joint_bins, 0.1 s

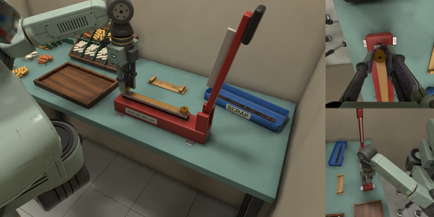R joints -94 112 64 115 59 103 -132, 554 184 103, 0 0 -100, 98 22 0, 24. Torso joints 487. Base. Camera 157 -396 577, 54 55 -64, 73 -68 3

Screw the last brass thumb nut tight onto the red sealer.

128 128 129 129 129 127 128 35 128 128 128 128
